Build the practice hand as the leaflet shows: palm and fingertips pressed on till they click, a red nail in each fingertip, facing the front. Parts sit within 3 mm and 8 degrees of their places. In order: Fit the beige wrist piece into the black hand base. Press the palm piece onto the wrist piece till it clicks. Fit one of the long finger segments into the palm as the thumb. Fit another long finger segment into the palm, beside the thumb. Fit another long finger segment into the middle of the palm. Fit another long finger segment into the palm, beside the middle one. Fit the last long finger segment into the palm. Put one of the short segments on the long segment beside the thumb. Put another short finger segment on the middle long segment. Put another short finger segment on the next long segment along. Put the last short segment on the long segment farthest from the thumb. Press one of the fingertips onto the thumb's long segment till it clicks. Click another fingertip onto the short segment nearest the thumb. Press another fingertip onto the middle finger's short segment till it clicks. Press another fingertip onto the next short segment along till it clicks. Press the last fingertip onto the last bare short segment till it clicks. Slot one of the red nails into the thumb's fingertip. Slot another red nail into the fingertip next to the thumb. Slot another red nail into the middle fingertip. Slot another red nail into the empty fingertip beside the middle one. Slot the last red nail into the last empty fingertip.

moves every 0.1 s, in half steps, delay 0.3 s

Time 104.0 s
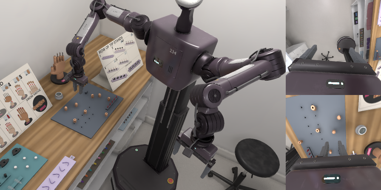C541 R449775548500600500412500548030e469664609 L570685378500600500429500570110e625608430

R526536475
R515530485
R507522495
R502514500
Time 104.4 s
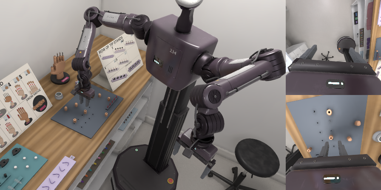C541 R459785536500600500412500548030e463672597 L570686378500600500429500570110e626608430

hold
R500500502
hold
hold
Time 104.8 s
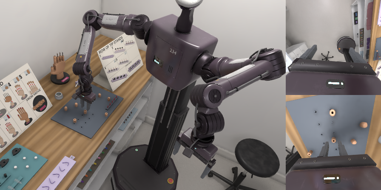C541 R461791534500600500412500548030e462676594 L570686378500600500429500570110e626608430

hold
hold
R500500502
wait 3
R502514502
R502528502
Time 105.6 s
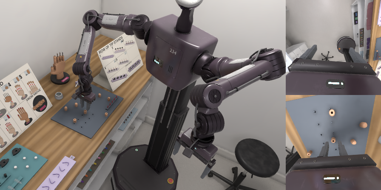C541 R461791534500600500412500548030e462676594 L570686378500600500429500570110e626608430

R502532502
R502530502
R500522502
R502514502
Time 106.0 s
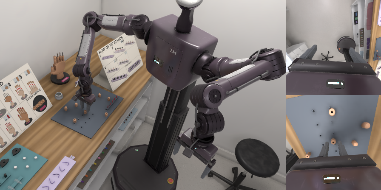C541 R461795534500600500412500548030e462677593 L570686378500600500429500570110e626608430

R502506502500500502500
hold
hold
R500498502500500500470
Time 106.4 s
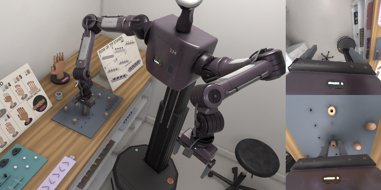C541 R461800534500600500412500548030e462680591 L570686378500600500429500570110e626608430

hold
R500498500
hold
hold
hold
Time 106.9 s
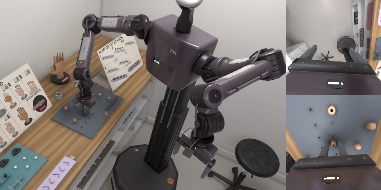C541 R461800534500600500412500548027e462680591 L570686378500600500429500570110e626608430

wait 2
R502480502
R500458502
R490432502
R476414502
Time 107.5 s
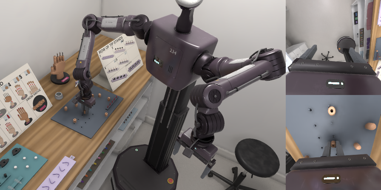C541 R461800534500600500412500548016e462680591 L570686378500600500429500570110e626608430

R452408505
R426410508
R407426513
R394442520
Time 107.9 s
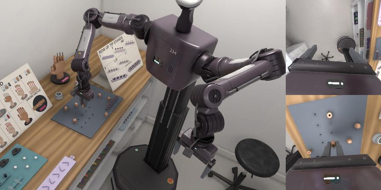C541 R456783534499600500412499548016e463674596 L570686378500600500429500570110e626608430

R387454527
R389462537
R395466550
R402466561
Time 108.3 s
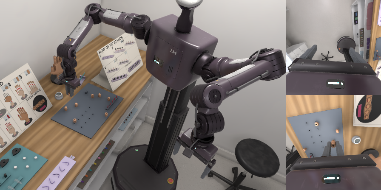C541 R435768538500600500412500548016e463668599 L570686378500600500429500570110e626608430

R415464579
R432460594
R453458605
R470456609
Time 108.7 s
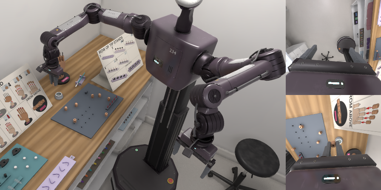C541 R411760550500600500412500548016e462667597 L570686378500600500429500570110e626608430

R487456616
R499456616
R507458615
R514462609
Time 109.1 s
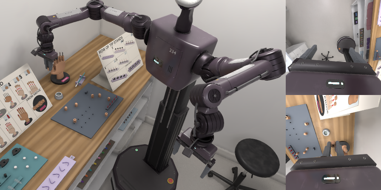C541 R401752570500600500412500548016e465663603 L570686378500600500429500570110e626608430

R518474594
R518484576
R514496552
R510508531500500500500
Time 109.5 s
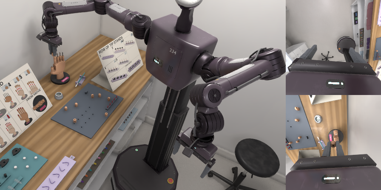C541 R402743596500600500412500548016e472659612 L570685379500600500429500570110e626608430

R507514513
R505512503
hold
hold
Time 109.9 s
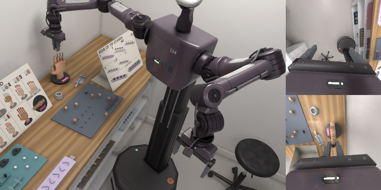C541 R405743609500600500412500548016e476657616 L570686379500600500429500570110e625608430

R504498501
hold
hold
hold
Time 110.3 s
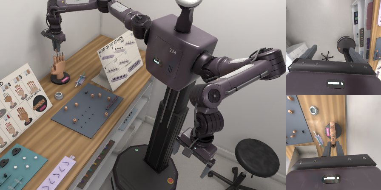C541 R405745609500600500412500548016e476657616 L570686378500600500429500570110e626608430

R504498499
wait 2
R506500499
R506504497
R504506497
R504506499
R504506499
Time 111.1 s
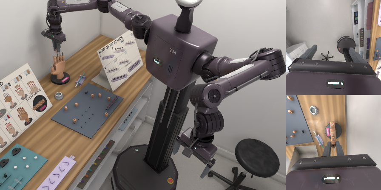C541 R405745609500600500412500548016e476657616 L570686378500600500429500570110e626608430

R504506499
R504506499
R504510499
hold
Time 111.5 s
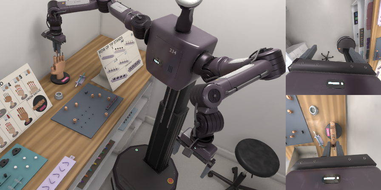C541 R405747608500600500412500548016e476657616 L570686378500600500429500570110e626608430

R504510499500500498500
hold
hold
R504498499
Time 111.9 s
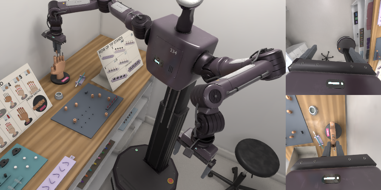C541 R405747609499600500412499548016e476657616 L571686378500600500429500570110e625608430

R504482499
R506478499
R506482499
hold
